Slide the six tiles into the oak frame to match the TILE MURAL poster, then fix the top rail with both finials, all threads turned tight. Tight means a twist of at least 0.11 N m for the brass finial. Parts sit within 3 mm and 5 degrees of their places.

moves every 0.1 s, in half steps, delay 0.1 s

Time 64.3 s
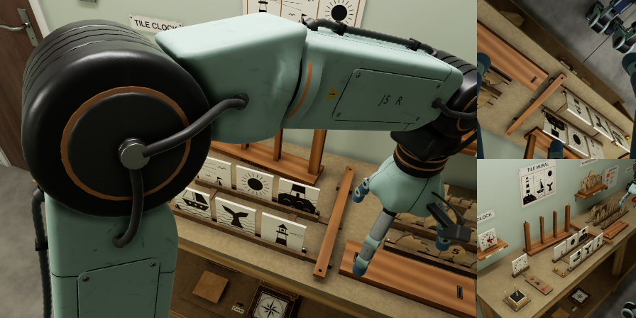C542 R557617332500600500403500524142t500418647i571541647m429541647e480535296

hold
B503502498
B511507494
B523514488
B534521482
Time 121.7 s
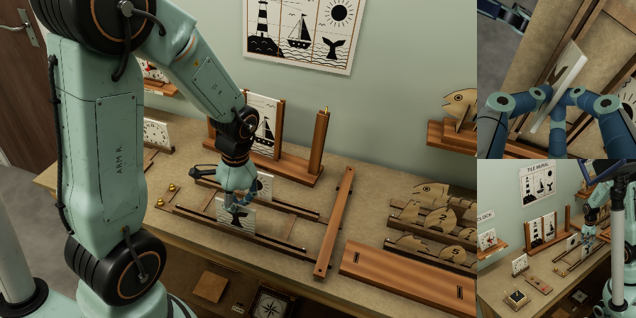C542 R498665390500600500541500591002t500488646i505505644m495505645e461534350

R500486500t500526483i475483477
R500470500i475483478m525481477
R500444500
R501420502
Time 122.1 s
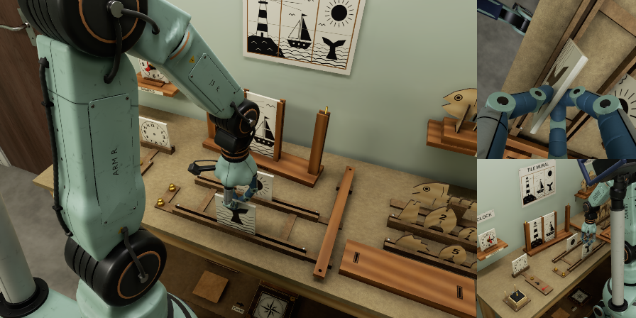C542 R498658390500600500541500591002t500488646i505505644m495505645e457533345

R509404511500502500500t500525484m527482476
R518400524500504500500
R530406540498504501500
R540414552498504501500
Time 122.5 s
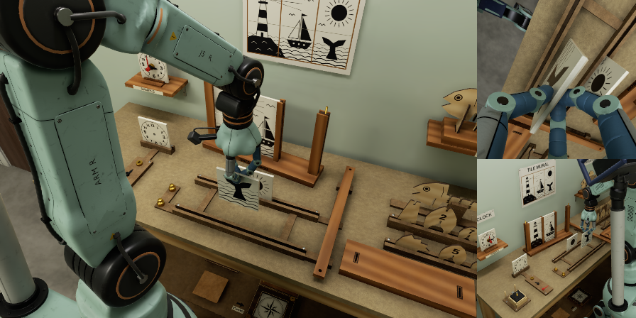C542 R502637395500600500543500590001t500488646i505505644m495505645e451532338

R546426563500504500500
R551434569500504500500
R554436570500504500500
R554436570500504500500
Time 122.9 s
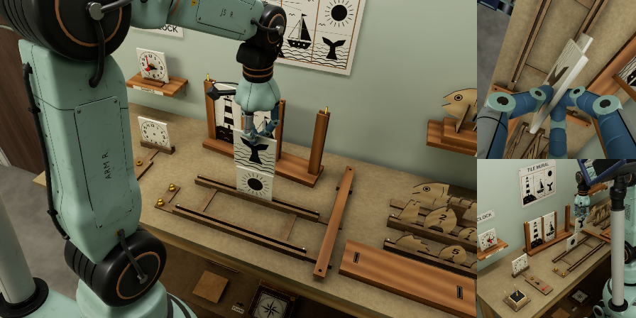C542 R512622409500600500546500589001t500488646i505505644m495505645e458533346

R554434570500504500500
R554436570502504499500
R555442571502504499500
R552450571502504499500
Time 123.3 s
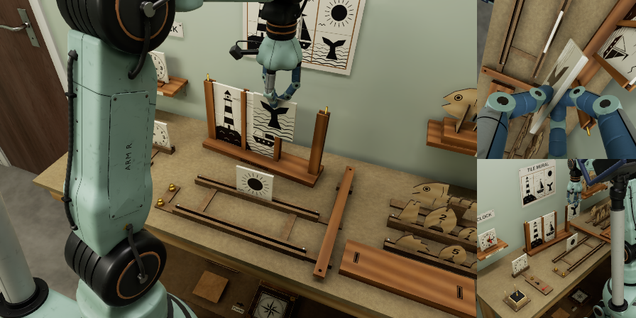C542 R524608424500600500549500587001t500488646i505505644m495505645e468538358

R552464571
R552478568500502500500
R549492563
R546502560502502499500
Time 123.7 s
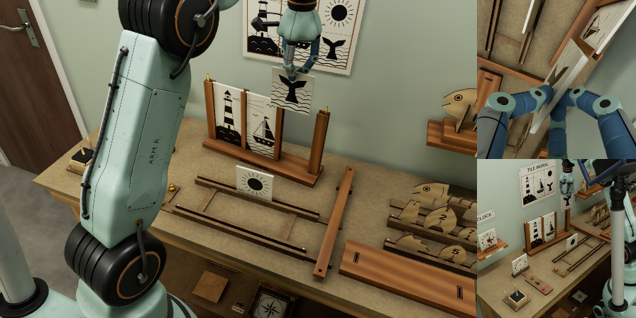C542 R535603439499600499550501586001t500488646i505505644m495505645e480548372

R537506548
R528508536
R517506522
R510504513
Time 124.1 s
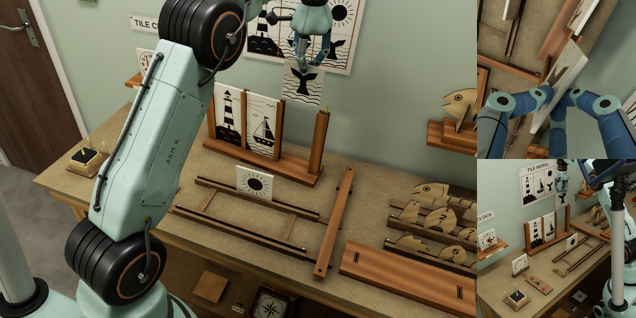C542 R542604447500600500551500586001t500488646i505505644m495505645e487556381

R504502505
hold
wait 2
R500500500
R499504498
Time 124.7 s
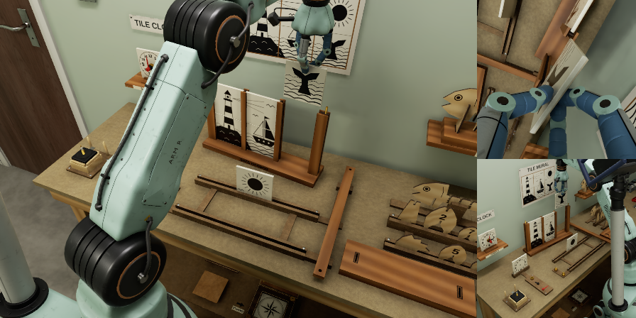C542 R542605448500600500551500586001t500488646i505505644m495505645e488557381

R499508498
R499508498498498501500
R499510498
R497510500
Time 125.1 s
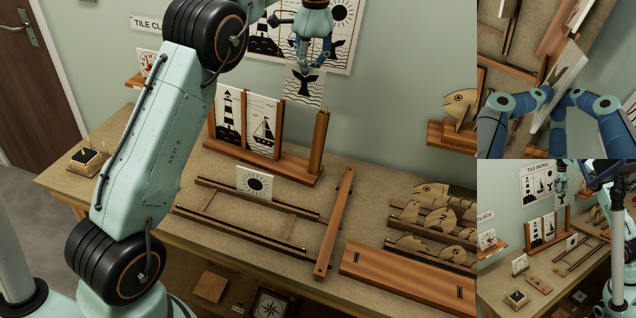C542 R542606447500600499550501587001t500488646i505505644m495505645e488557381

R497508500
R500508500
R502510499
R500510500
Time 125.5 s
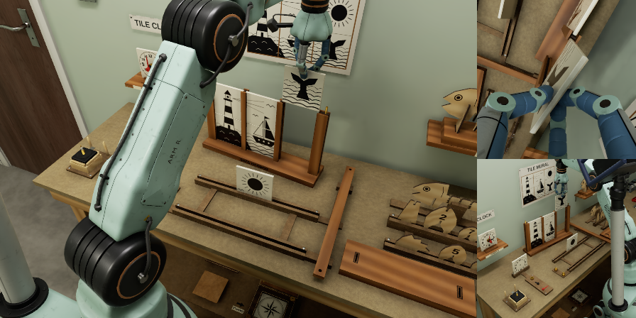C542 R542609447500600499550501587001t500488646i505505644m495505645e487556381

R500508500
R500506500
hold
hold
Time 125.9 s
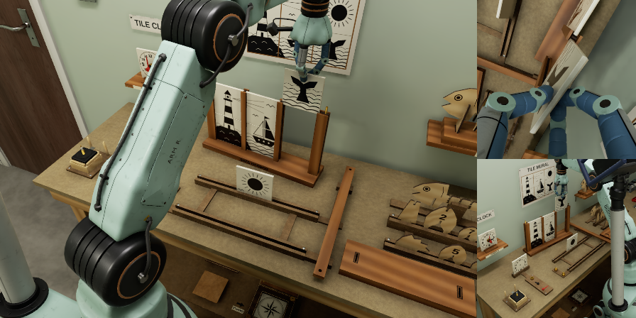C542 R542611447500600499550501587001t500488646i505505644m495505645e487556381

hold
R499510498
R499526498
R500544500
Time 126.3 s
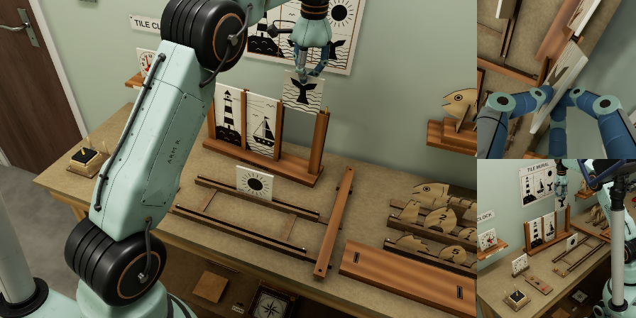C542 R542613447500600499550501587001t500488646i505505644m495505645e487556380

R500558500
R500564500
R500566500
R500564500
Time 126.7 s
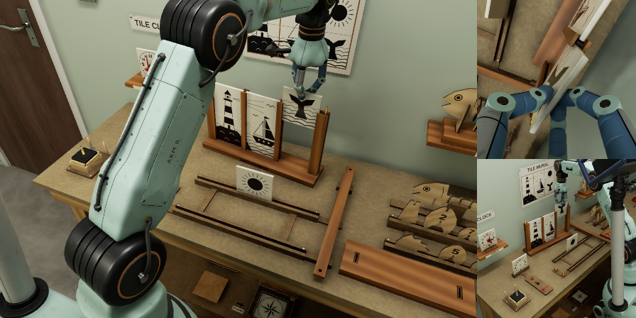C542 R542627447500600499550501587002t500488646i505505644m495505645e487556381

R500566500
R499564498
R499564498
R500566500
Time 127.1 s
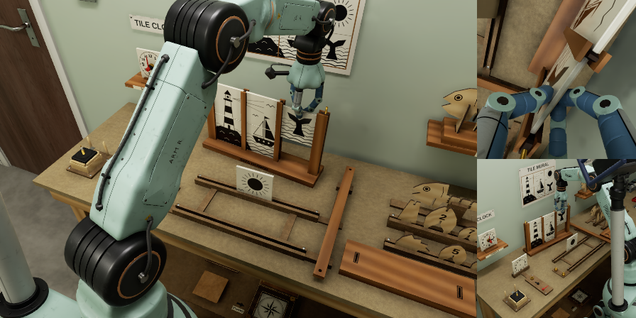C542 R542641447500600499550501587002t500489646i505505644m495505645e488558383

R500566500
R498564501
R497560500
R500544500
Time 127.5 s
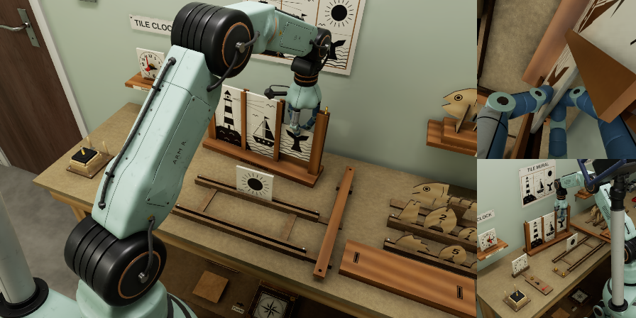C542 R542656447500600499550501587001t500489646i505505644m495505645e490561385

R500528500
R500518500
R500514500
R500510500
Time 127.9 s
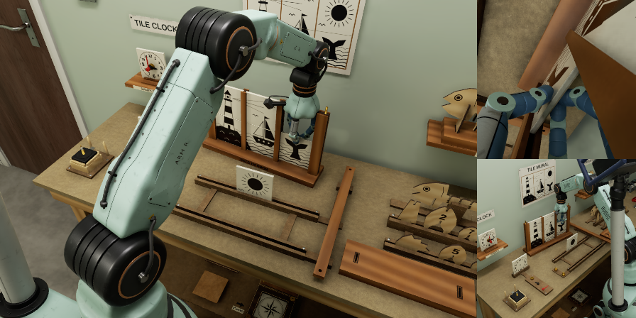C542 R542661447500600499550501587001t500488646i505505644m495505645e491563387

hold
R500500500
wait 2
R500500500t500513493i486491490m515490489
Rt500501500i499500500m501500500
Rt500498500i502501500m498501500
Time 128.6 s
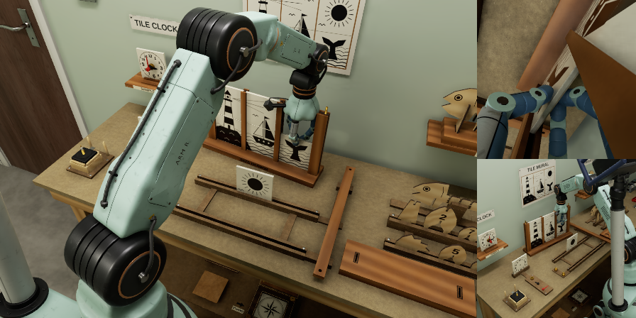C542 R542662448500600499550501587002t500488646i505506644m495505645e491563387

Rt500496500i503502500m497502500
Rt500494499i506502500m493503500
Rt500494499i507502501m492503500
Rt500497500i507502502m493502501
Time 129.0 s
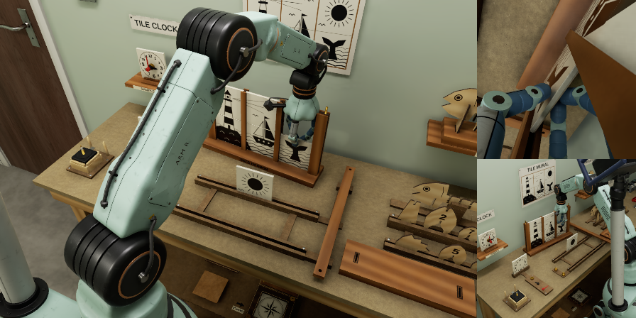C542 R542662448500600499550501587013t500482646i510508645m490508646e491563387

Ri505501502
R500494500
R500482500
R500458500i501500500m499500500
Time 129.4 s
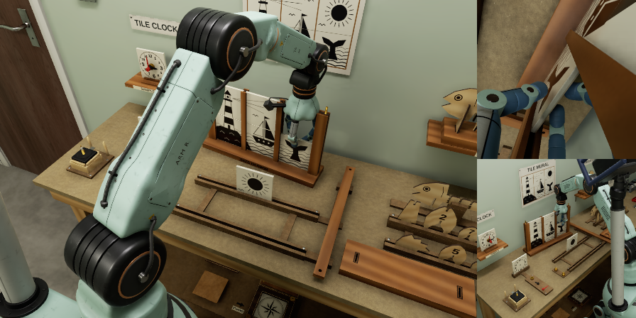C542 R542661448500600499550501587021t500480646i515509647m485510646e491563386

R499432498
R500412500
R500402500
R499400498
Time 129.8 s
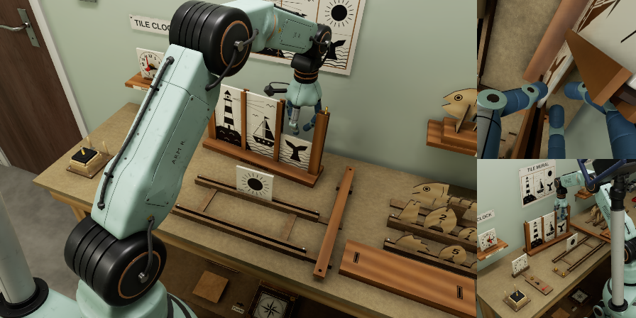C542 R542645447500600500550501587022t500480646i516509647m484510646e488558383

R498396497500498500500
R481408485500496500500i501501500m499500500
R458430464500494500500
R439468451500494500500t500499500i502501500m498501500
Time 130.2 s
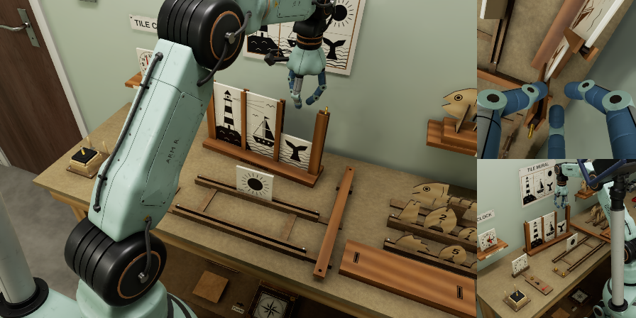C542 R539624445500600500548500588022t500480646i516510646m483510646e483551376

R429514444500496500500
R429548444498496501500t500498500i502501500
R431562442498496501500
R432564444500496500500t500498500i502501500m499501500
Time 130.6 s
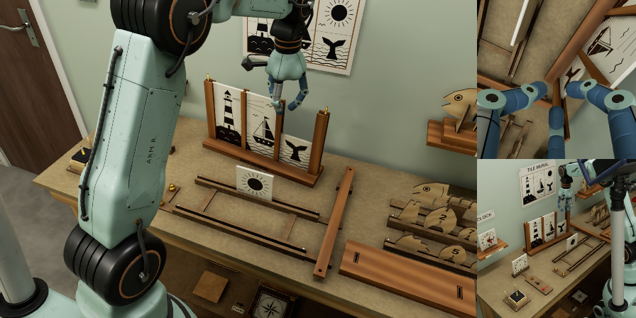C542 R524629433500600500545500589026t500479646i518511647m482510646e472541365

R433564446500496500500
R442566451m499501500
R456572463498498501500
R473566478498498501500
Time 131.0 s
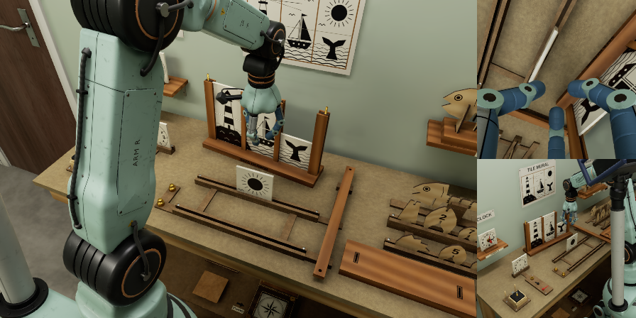C542 R510643422501600500543500590029t500478646i520511647m481511646e467538360

R484552489501498502500
R495534496501498502500
R499518498
R500508500
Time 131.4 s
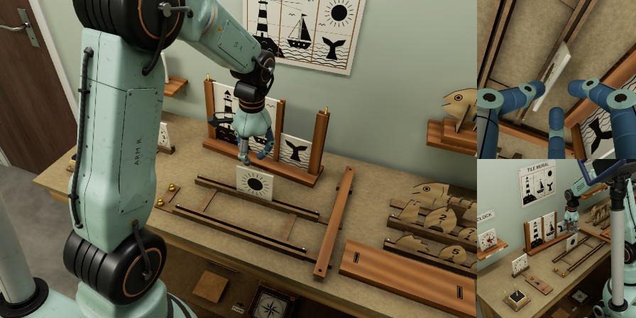C542 R507653420500600500542500591029t500477646i520511647m481511646e468539362

hold
hold
hold
R506508498
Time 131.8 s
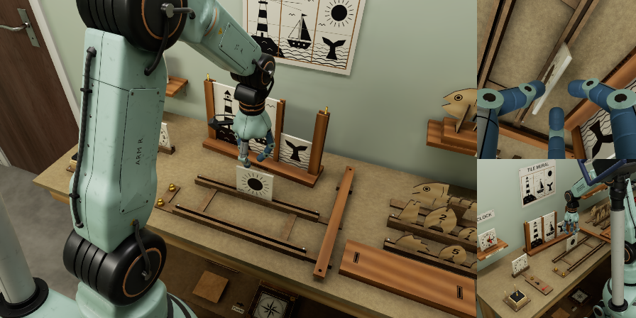C542 R507654420500600500541500591029t500477646i520511647m481511646e468539362

R509516496
R514524495
R514530495
R509532496
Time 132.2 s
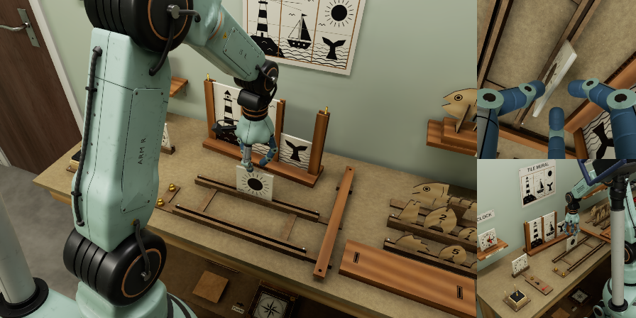C542 R510659419500600500541500591029t500478646i520511647m481511646e470541365

R505530496
R502526499
R500518500t500505500i496498500m504498500
R500510500
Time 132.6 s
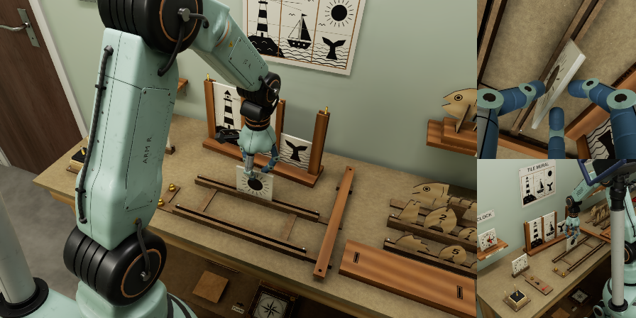C542 R510664418500600500541500591028t500478646i519511647m481511646e472542367

R500504500t500505500i496498500m504498500
R500502500t500505500i496497500m504497500
Rt500505500i496497500m504497500
Rt500505500i496497500m504497500
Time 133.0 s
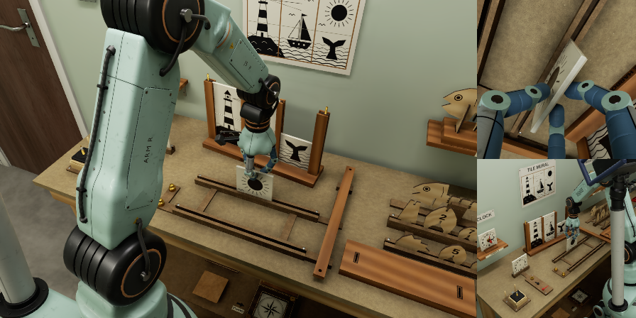C542 R511665418500600500541500591015t500485647i514508647m486508647e473543368

Rt500505500i495498500m504498500
Rt500499500i499500500m505497500
Rt500499500m505497500
Rm505496499
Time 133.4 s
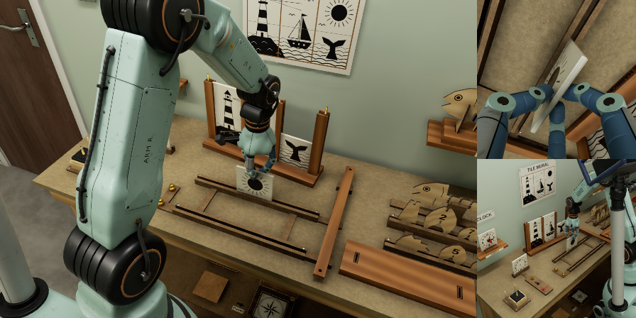C542 R511665418500600500541500591011t500485647i512508647m490507647e473543368

Rt500508497i492495496m506496496
Rt500519490i480488487m517489487
Rt500527484i471483478m525484478
R500498500t500527482i475483478m525482477
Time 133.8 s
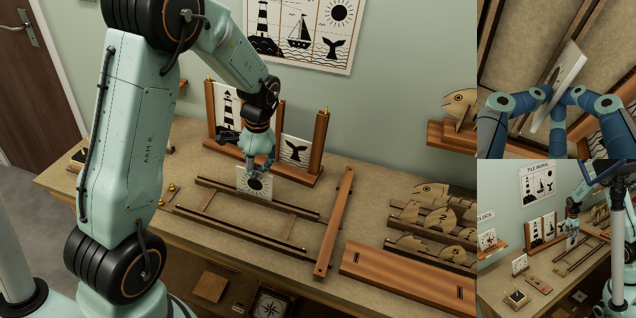C542 R510665418500600500541500591002t500488646i506506644m495506645e473543368

R500486500i477483479
R500468500i475483478m524482478
R500442500
R502418503t500525484m524481478
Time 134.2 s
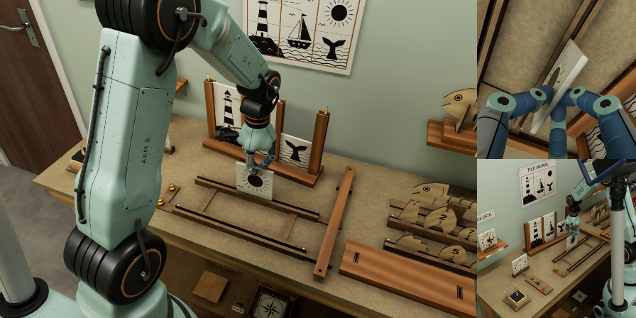C542 R510658418500600500541500591002t500489646i505506644m495506645e470540364

R508400507500502500500m526482476
R513392510500504500500
R523396517500506500500
R534400524500506500500
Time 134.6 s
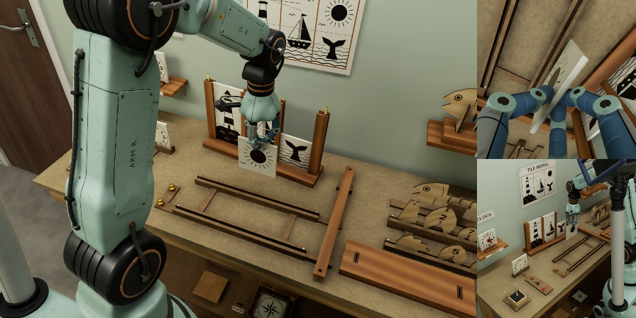C542 R513636421500600501544499590002t500489646i505506644m495506645e466537357

R542404531498506501500
R545406536498506501500
R548408539499506498500
R549416541
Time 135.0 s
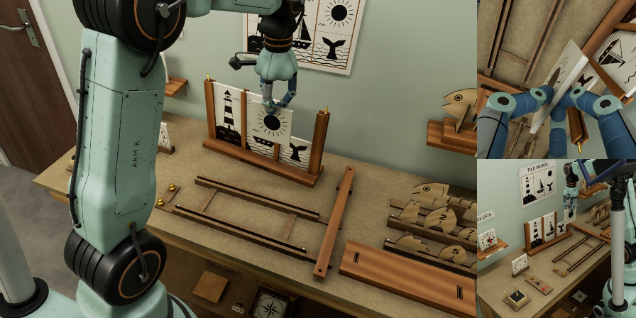C542 R523615428500600500548500588002t500489646i505506644m495506645e469539361

R552432545500504500500
R555450551
R554474557500502500500
R549492558502502499500
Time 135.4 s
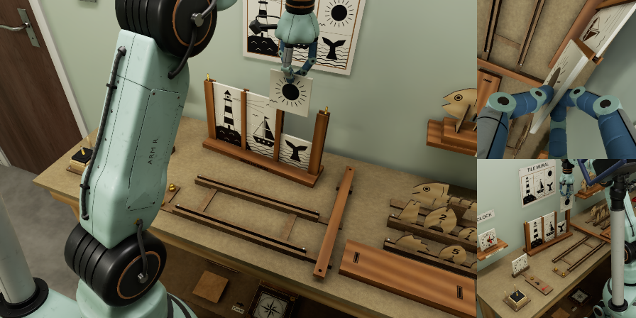C542 R535603439500600499550501587002t500489646i505506644m495506645e480547372

R542504548
R530508535
R517506522
R510504513
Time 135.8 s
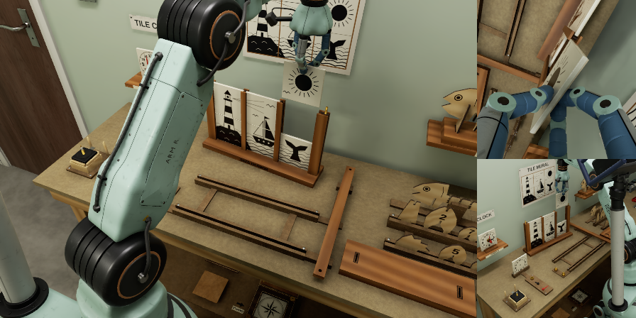C542 R542604447500600500551500586002t500489646i505506644m495506645e487556380

hold
R501500502
hold
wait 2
R499502498498500501500
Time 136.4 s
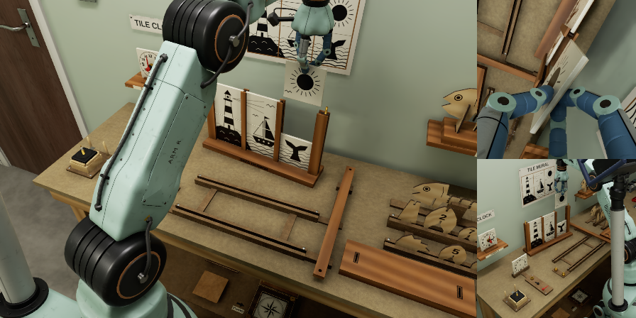C542 R542605448500600500551500586002t500489646i505506644m495506645e488556381

R499506498
R499510498498500501500
R497510500
R497510500
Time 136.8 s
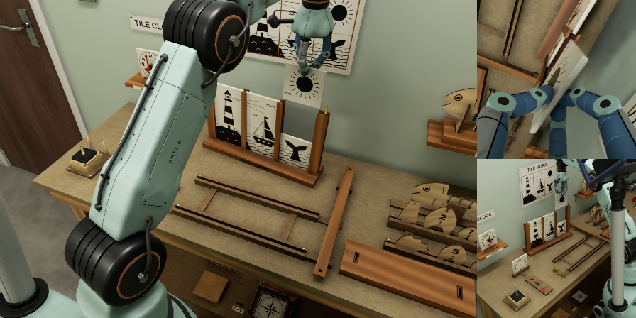C542 R542607447499600499551501586002t500489646i505506644m495506645e488557381

R499508498
R500508500
R500510500498500501500
R500510500
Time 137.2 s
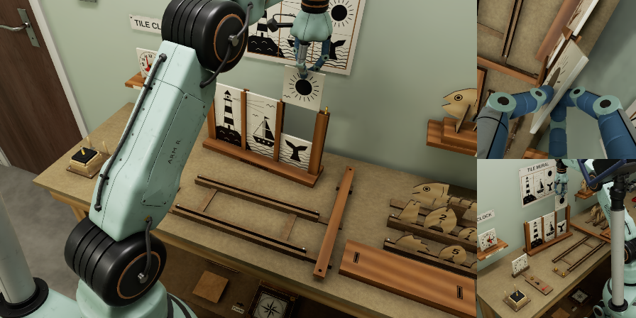C542 R542609447499600499550502586002t500489646i505506644m495506645e488557381

R500510500
hold
R500504500
hold
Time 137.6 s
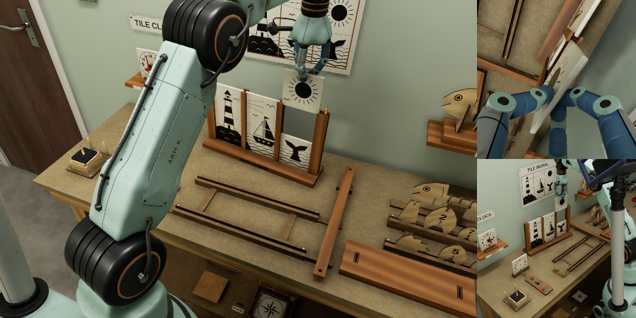C542 R542610447499600498550502586002t500489646i505506644m495506645e488557381

hold
hold
R499510498
R500526500
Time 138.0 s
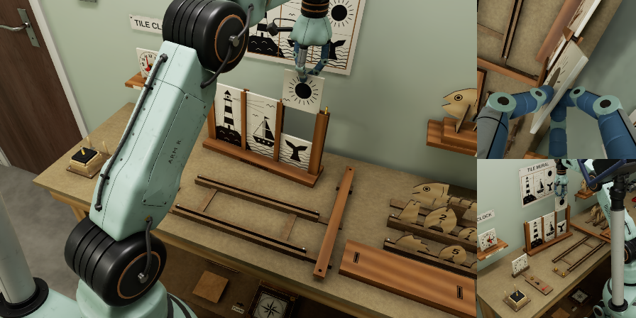C542 R542612447499600499550502586002t500489646i505506644m495506645e487556381

R500546500
R500562500
R499568498
R499568498
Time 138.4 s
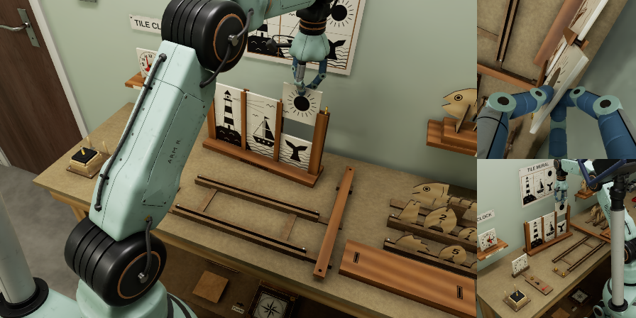C542 R542624447499600498550502586002t500489646i505506644m495506645e487556381

R500554500
R500538500
R499524498
R499516498
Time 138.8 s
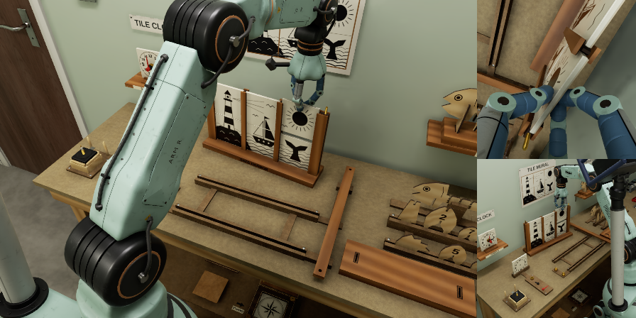C542 R542633447499600498550502586002t500489646i505506644m495506645e488557382

R500510500
R500506500
hold
hold
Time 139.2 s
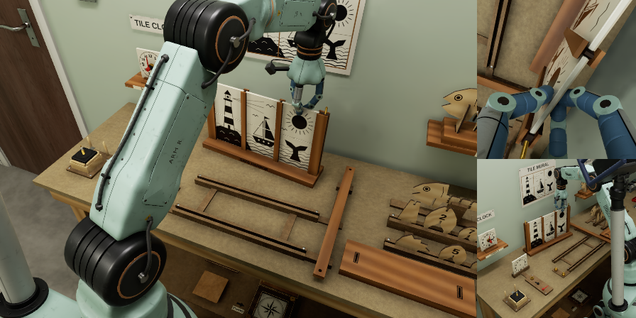C542 R542635447499600498550502586002t500489646i505506644m495506645e488557382

R500500500t500519488i481486484m521486483
Rt500507497i493495496m508495496
Rt500499500i501500500m499500500
Rt500497500i503502500m497502500
Rt500496499i504502499m496502499
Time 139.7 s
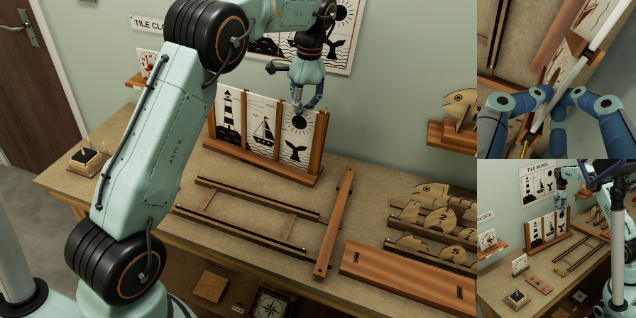C542 R542635447499600498550502586007t500486647i507507645m493507646e488557382

Rt500494499i507502500m493503500
Rt500495500i508502502m492502501
Rt500498501
R500498500i504501502
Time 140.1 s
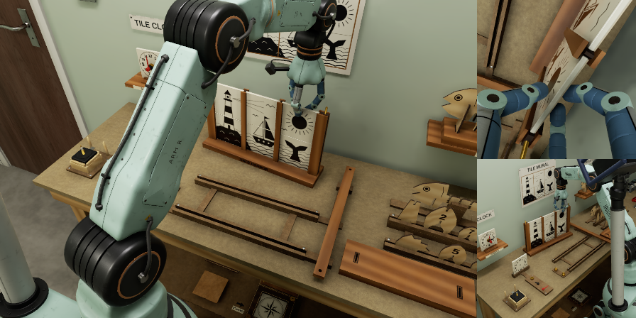C542 R542635447499600498550502586020t500481646i514509646m485509646e488557382

R500488500
R500472500500498500500
R500446500500492500500
R500426497502484499500t500499500i501500500m499500501
